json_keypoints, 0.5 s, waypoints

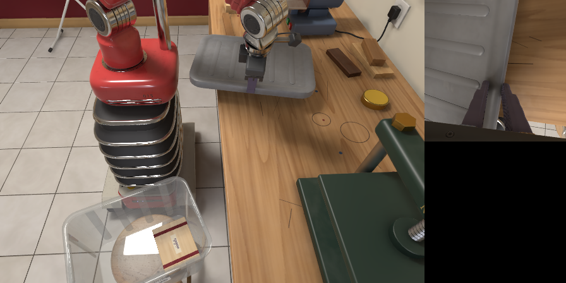R 319 454 935, -31 6 -95, 93 -19 -32, 24. Camera 968 302 1470, -63 3 -78, 5 100 1
{"arm": {"points": [356.2, 447.4, 1049.1, 298.3, 458.6, 942.3, 339.0, 450.3, 928.4]}}

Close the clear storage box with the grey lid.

{"arm": {"points": [395.9, 331.9, 1049.7, 361.4, 366.9, 939.8, 374.3, 353.1, 933.2]}}
